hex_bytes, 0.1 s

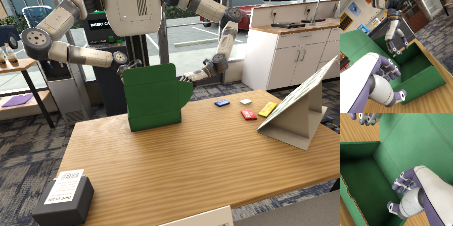R -178 419 806, 4 100 -7, 68 -8 -73, 28, tips 15 25 124, 21 68 125, 4 69 125, -12 69 121, -27 71 109. L 44 399 839, -44 89 -11, 86 45 22, 32, tips 16 -22 124, 21 -68 125, 4 -69 125, -12 -70 122, -28 -71 109. Base. Camera 528, -4 53 85, 100 7 0

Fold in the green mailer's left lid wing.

8007F98C581E81F7D8B498008008008008008008008008008008008008008008007728AC7478207A5777B388017F27F68018107FE800800800800800800800800800800800800
